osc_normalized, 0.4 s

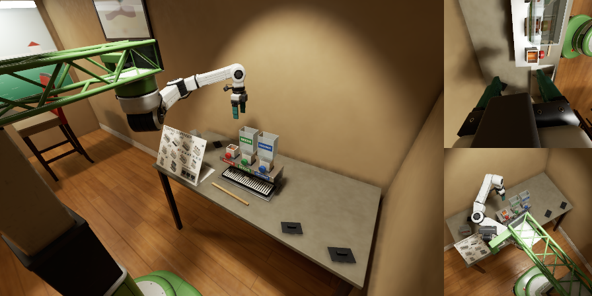R 826 -142 419, 0 -1 -100, -100 0 0, 76. Base. Camera -105 -623 890, 69 46 -55, 51 -86 -8

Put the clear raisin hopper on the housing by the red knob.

[0.002, 0.000, -0.002, 0.000, 0.000, 0.000, -0.62, 0.380, -0.078, 0.246]
